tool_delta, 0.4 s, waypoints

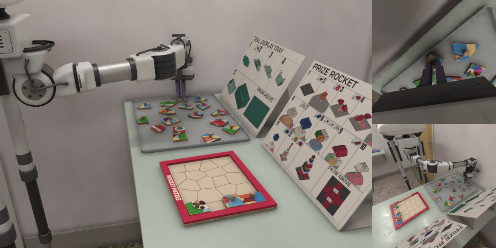R -32 495 1422, 1 100 0, 97 -1 -24, 11. Base. Camera 526, -1 41 91, 100 2 0

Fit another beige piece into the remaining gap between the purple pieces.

R469513463501500511489 B500500500
